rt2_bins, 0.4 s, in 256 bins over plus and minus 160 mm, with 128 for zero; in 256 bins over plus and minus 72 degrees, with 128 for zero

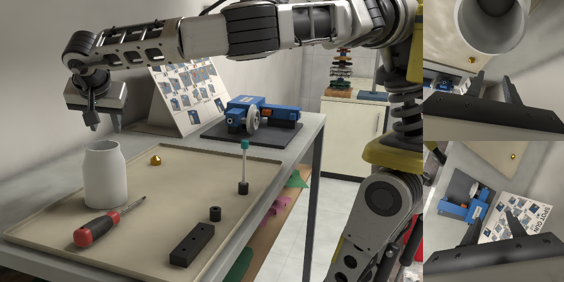R 441 20 334, 18 39 -90, 44 79 43, 54. L 425 563 138, 43 -43 -80, 78 62 8, 40. Base. Camera -328 1050 391, 64 -70 -31, -74 -68 1

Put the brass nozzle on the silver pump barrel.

0 128 128 128 128 128 128 130 143 54 92 109 119 140 161 128 128 128
